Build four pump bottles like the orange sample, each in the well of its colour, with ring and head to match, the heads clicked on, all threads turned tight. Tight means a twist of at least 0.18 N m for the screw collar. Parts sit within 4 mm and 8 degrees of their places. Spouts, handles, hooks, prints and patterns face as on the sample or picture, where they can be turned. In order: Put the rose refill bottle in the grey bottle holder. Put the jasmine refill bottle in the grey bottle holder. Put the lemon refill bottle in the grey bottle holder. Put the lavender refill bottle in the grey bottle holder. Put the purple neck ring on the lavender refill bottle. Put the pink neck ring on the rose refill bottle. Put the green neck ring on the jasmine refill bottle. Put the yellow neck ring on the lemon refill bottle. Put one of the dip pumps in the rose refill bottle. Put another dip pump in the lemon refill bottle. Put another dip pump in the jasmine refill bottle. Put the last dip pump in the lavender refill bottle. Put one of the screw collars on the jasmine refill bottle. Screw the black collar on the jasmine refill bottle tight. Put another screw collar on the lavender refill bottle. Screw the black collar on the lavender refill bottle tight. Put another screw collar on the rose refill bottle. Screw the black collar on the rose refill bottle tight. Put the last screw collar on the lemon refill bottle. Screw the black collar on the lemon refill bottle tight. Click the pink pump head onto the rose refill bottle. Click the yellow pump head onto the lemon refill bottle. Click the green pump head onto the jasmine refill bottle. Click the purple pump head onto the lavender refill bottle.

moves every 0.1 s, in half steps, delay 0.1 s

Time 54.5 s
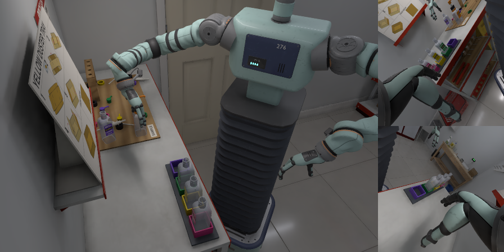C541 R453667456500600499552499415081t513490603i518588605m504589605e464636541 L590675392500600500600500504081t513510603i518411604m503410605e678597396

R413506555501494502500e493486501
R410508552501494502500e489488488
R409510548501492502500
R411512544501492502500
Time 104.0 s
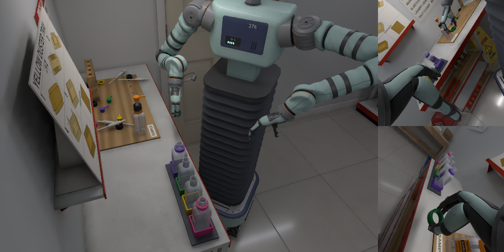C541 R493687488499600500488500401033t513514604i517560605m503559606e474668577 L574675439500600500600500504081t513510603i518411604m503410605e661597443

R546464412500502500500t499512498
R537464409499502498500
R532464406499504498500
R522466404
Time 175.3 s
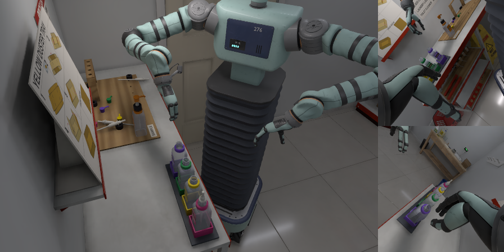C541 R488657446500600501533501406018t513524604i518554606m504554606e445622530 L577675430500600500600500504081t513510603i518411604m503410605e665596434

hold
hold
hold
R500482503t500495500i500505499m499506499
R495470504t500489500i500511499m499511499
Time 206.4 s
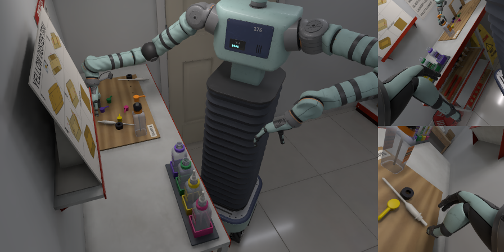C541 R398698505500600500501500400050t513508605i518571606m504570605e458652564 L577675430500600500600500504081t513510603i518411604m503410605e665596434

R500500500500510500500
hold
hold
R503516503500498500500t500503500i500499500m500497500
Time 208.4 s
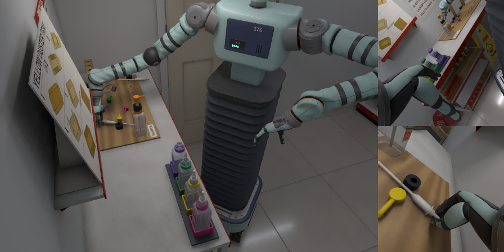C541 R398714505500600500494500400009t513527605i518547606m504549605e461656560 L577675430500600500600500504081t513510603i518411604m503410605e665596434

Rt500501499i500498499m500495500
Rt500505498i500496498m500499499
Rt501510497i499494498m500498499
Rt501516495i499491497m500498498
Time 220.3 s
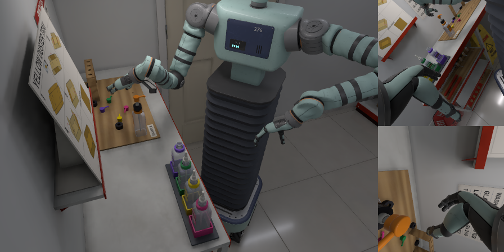C541 R431661494468573560410497456051t512508605i518571605m503571605e488672532 L577675429500600500600500504081t513510603i518411604m503410605e665596434

R473510606486534496500e509512535
R479512606486534496500e512512538
R483514608487534498500
R488516608486534499500
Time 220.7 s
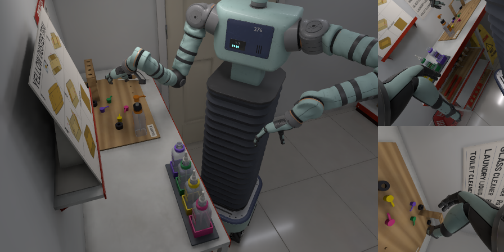C541 R426664517487580558402498481051t512508605i518571605m503571605e490675540 L577675429500600500600500504081t513510603i518411604m503410605e665597434

R493518607486534499500
R497518609486534499500
R501518608486534502500e518508542
R507520605487534503500e520508547
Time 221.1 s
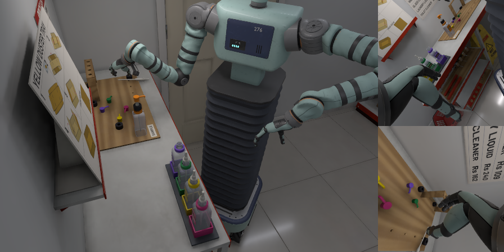C541 R425669541503587550400499507051t512508605i518571605m503571605e495677548 L577675430500600500600500504081t513510603i518411604m503410605e665597434

R511522604487534503500e524508540
R514524604486534505500e527506537
R517524602486532505500e529504536
R520524596487532506500e530502535
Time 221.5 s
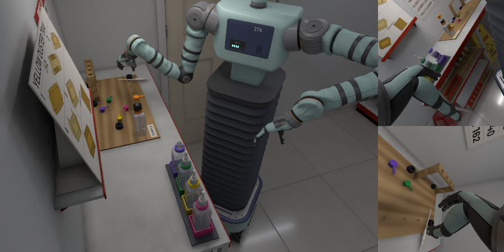C541 R428675564512592538406499533051t512508605i518571605m503571605e500679557 L577675430500600500600500504081t513510603i518411604m503410605e664597434

R524526591487534506500e529502533
R523528587488534508500e529500530
R524528582488534508500e529500527
R525528577488534508500
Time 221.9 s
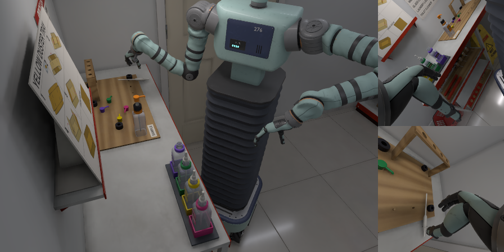C541 R433681584516596524417499556051t512508605i518571605m503571605e507679564 L577675430500600500600500504081t513510603i518411604m503410605e664597434

R525530571489532509500
R524532564492532509500
R522532555491534511500
R520534547492534512500
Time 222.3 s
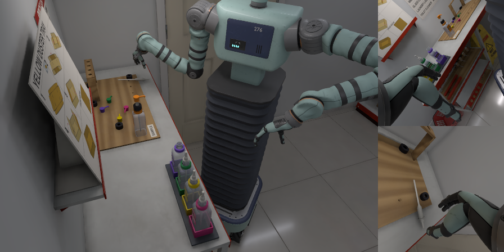C541 R438689600514598512434500575051t512508605i518571605m503571605e513679568 L577675430500600500600500504081t513510603i518411604m503410605e664597434

R517534541494532511500
R514534531492532512500e517500501
R510534521495532512500
R506526513496526511500
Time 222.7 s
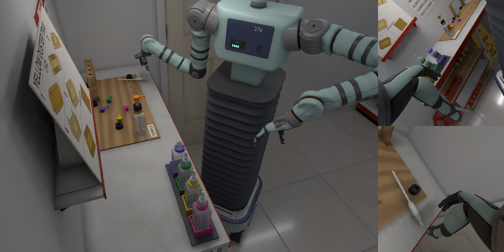C541 R442697608506600502456501590051t512508605i518571605m503571605e517679569 L577675430500600500600500504081t513510603i518411604m503410605e664597434

R502518506497518508500e508500501
R501508502
R501500502
hold
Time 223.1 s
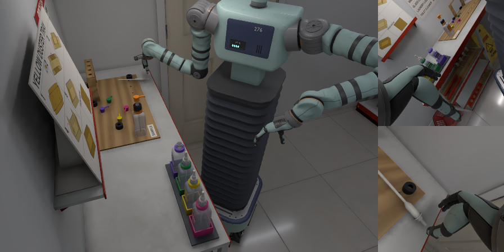C541 R443702610500600499469501595051t512508605i518571605m503571605e519679568 L577675430500600500600500504081t513510603i518411604m503410605e664597434

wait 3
R500498500
hold
R499498498
hold
R500498500
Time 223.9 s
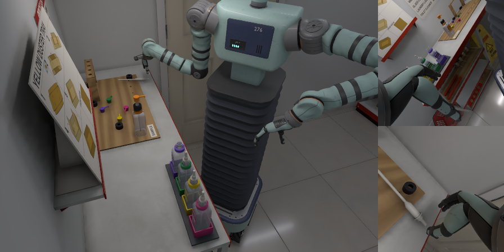C541 R443702610500600500469501595051t512508605i518571605m503571605e519679568 L577675430500600500600500504081t513510603i518411604m503410605e664597434

hold
R500508500t500505500i500495500m500495500e508498509
R500528500e518494524
R500544503501500502500t500505500m500495500e526490539
R500552503501498502500t500505500i500495500m500495500e525486547
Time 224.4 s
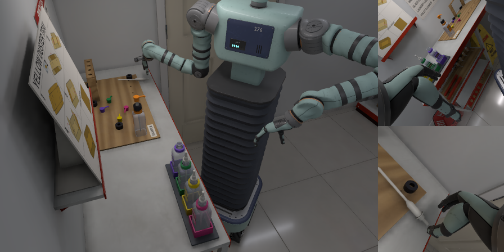C541 R443705610501600500469500595045t513510605i518568605m503567605e520678570 L577675430500600500600500504081t513510603i518411604m503410605e664597434

R501550502t500504500i500495500m500495500e520486547
R501540502t500504500i500495500m500495500e512490532
R500524500t500504500i500494500m500495500e505496514
R500508500t500504500i500494500m500494500
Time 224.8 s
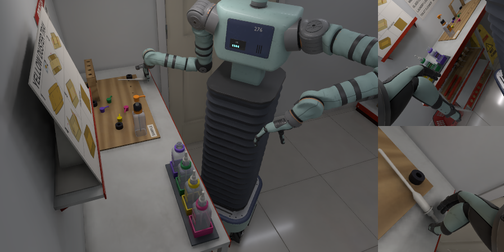C541 R443716610500600501468500595034t513515605i518562605m503562605e525676579 L577675430500600500600500504081t513510603i518411604m503410605e664597434

Rt500504500i500494500m500495500
Rt500505500i500494500m500494500
Rt500505500i500494500m500494500
Rt500505500i500494500m500494500
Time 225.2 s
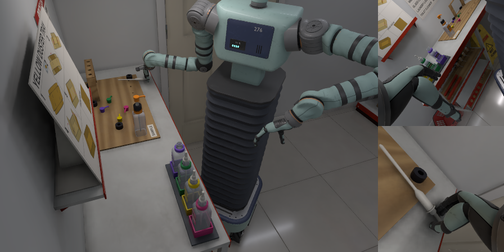C541 R443717610500600500468500595024t513519605i518555606m503556606e525676580 L577675430500600500600500504081t513510603i518411604m503410605e665597434

Rt500505500i500494500m500494500
Rt500505500i500494500m500494500
Rt500505500i500494500m500494500
Rt500505500i500493500m500494500
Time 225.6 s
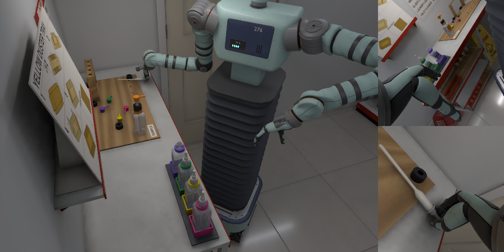C541 R443717610500600500468500595011t513525605i518549606m503549606e525676580 L577675430500600500600500504081t513510603i518411604m503410605e665597434

Rt500505500m500495500
Rt500503499i500497499m500499499
Rt500509497i500495497m501498498
Rt501513495i499493496m501497497
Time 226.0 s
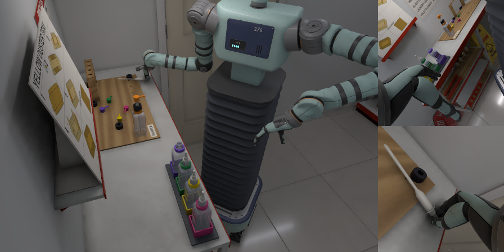C541 R443717610500600500468500595005t513527605i518544606m503544606e525676580 L577675430500600500600500504081t513510603i518411604m503410605e665597434

Rt501514495i499492497
Rm500495498
Ri499491497
Rt501512496
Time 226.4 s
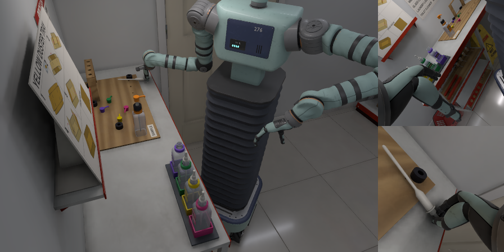C541 R443717610500600500468500595003t513529604i518545606m504545605e525676580 L577675430500600500600500504081t513510603i518411604m503410605e665597434

hold
hold
R499484498500496500500
R499474498500492497500
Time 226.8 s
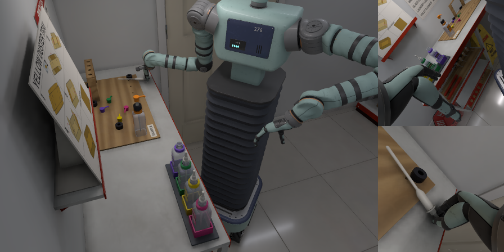C541 R443717610500600500468500595003t513529604i517545606m503544605e525676580 L577675430500600500600500504081t513510603i518411604m503410605e665597434

R499476496503484492500
R498480491505476488500
R498482486507470486500
R500480482508468485500
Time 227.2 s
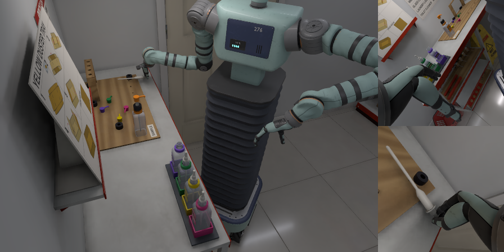C541 R443713609505600503457500590003t513529604i517545606m503544605e525675582 L577675430500600500600500504081t513510603i518411604m503410605e665597434

R500478473509468486500
R501476467509468486500
R501474462509468486500e502494511
R500472457511468488500e501496510
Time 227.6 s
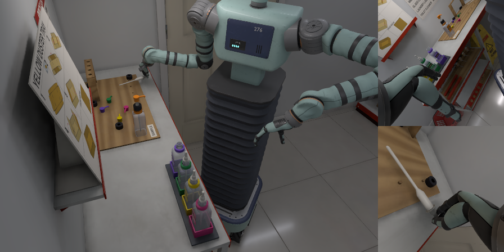C541 R443708603514598512436500577003t513529604i517545606m503544605e526674584 L577675430500600500600500504081t513510603i518411604m503410605e664597434

R500472452512468489500e500498503
R502470448512468489500e499502498
R504468444512468489500e498502494
R505468439513470491500e493500504
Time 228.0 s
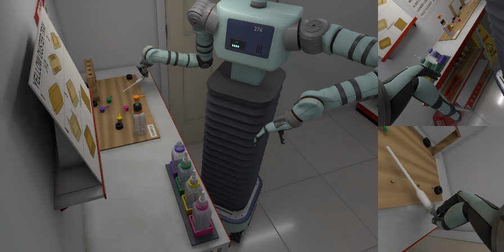C541 R443702593518595526419499558003t513529604i517545606m503544605e526673585 L577675430500600500600500504081t513510603i518411604m503410605e664597434

R507466435512470492500e485492519
R507466432513468494500e476492524
R508464430515468492500e469494519
R511464427515468492500e469502501
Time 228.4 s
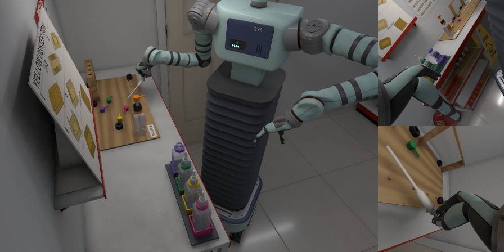C541 R445695579515590540407499537003t513529604i517545606m503544605e523672588 L577675430500600500600500504081t513510603i518411604m503410605e664597434

R512462423514468495500e474510480
R512462420516468497500e477516464
R514462419516470497500e476518457
R517462419514470498500
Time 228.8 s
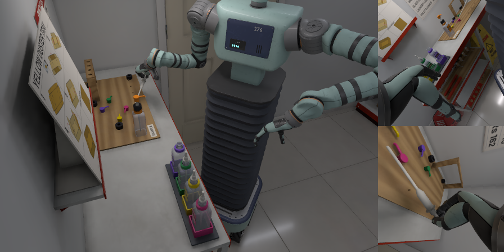C541 R447686562506584554401500512003t513529604i517545606m503544605e516674585 L577675430500600500600500504081t513510603i518411604m503410605e664597434

R518460418516468500500
R520460416516468500500
R521462415516468500500
R524462415515468502500
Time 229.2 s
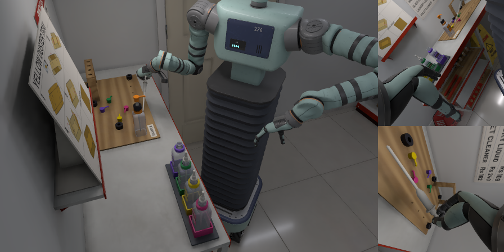C541 R451678544492576564401500487003t513529604i517545606m503544605e511678574 L577675430500600500600500504081t513510603i518411604m503410605e664597434

R524460415514468504500
R525460417514468504500
R528462417515468505500e492504433
R530462416515468505500e499502432
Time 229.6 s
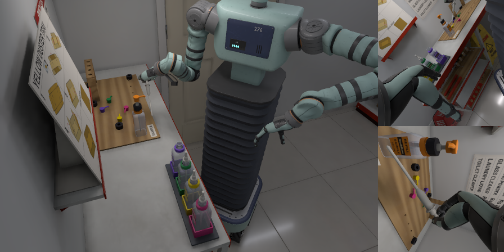C541 R455669524473568569407501463003t513529604i517545606m503544605e507679560 L577675429500600500600500504081t513510603i518411604m503410605e664597434

R531462417514470507500e496498435
R532462419514468509500e493494440
R531462420514468509500e494494444
R531462423511468509500t500512496i500490496
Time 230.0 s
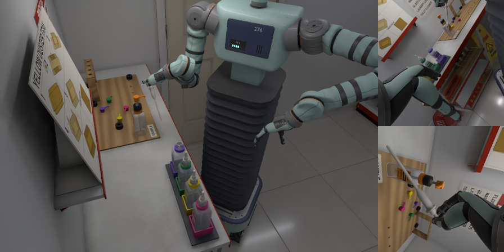C541 R462660505453557567419501442003t513529604i517545606m503544605e506679545 L577675429500600500600500504081t513510603i518411604m503410605e664597434

R534464423511468509500
R533466426512468511500
R535466427511468512500
R534468430508468512500
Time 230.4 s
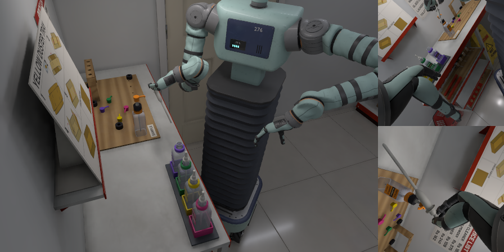C541 R469652486433546558435502424003t513529604i518544606m503544606e503676533 L577675429500600500600500504081t513510603i518411604m503410605e664597434

R534468433508466512500
R533470434508466515500
R533472437506468513500e466476461
R532474440506468513500
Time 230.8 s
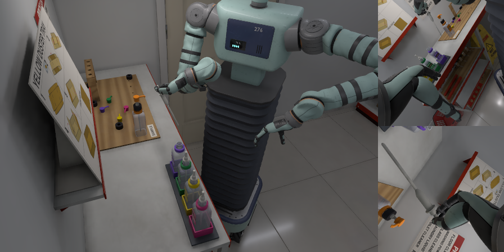C541 R476645469416534542456502410003t513529604i518544606m503544606e498672523 L578675429500600500600500504081t513510603i518411604m503410605e665596434

R532474443505468514500
R531476447505466514500
R529478451503466516500
R527478452502468514500
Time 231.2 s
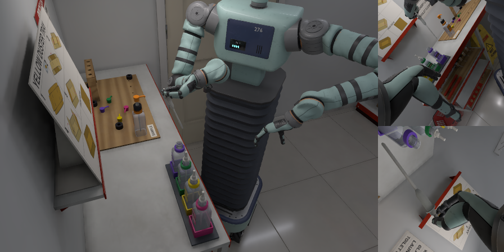C541 R484639455405522521479503402003t513529604i518544606m503544606e491666515 L577675429500600500600500504081t513510603i518411604m503410605e665597434

R526480456501468513500
R524484460500466516500
R522486465500466516500e444454485
R519488467499466514500
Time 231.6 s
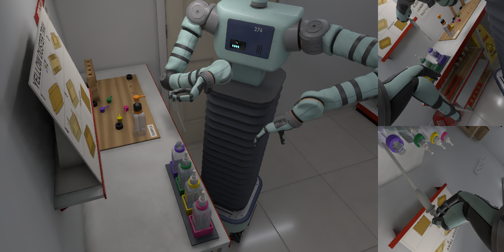C541 R490634444400509497503503400003t513529604i518544606m503544606e483658510 L578675429500600500600500504081t513510603i518411604m503410605e665597434

R516490473496468514500
R514492477496468514500
R511494482496466514500
R508496488493466514500
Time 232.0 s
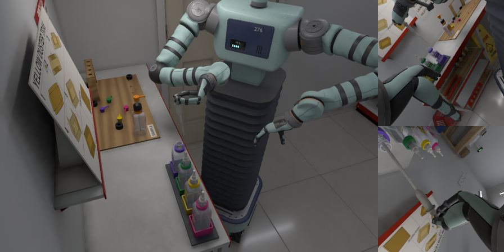C541 R494632436404497473527504404003t513529604i518544606m503544606e471648508 L577675429500600500600500504081t513510603i518411604m503410605e665596434

R506498492493470514500
R502500496495472512500e455448510
R499500498495476510500
R498500501497484505500
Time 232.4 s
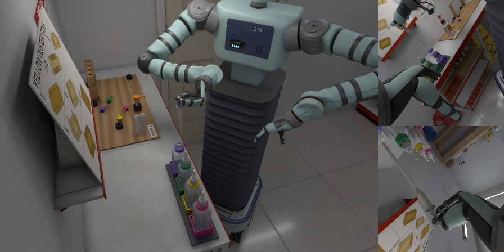C541 R497632432414485451549504413003t513529604i518544606m503544606e460636510 L577675429500600500600500504081t513510603i518411604m503410605e665597434

R500498503497492503500
R500498503
hold
R500498503502500499500
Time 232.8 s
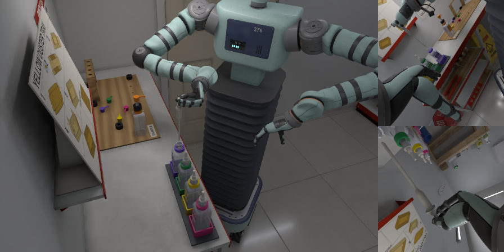C541 R497632432419481445555504417003t513529604i518544606m503544606e457633512 L577675429500600500600500504081t513510603i518411604m503410605e665597434

hold
R498496504500500500500
R498498504
R500508503
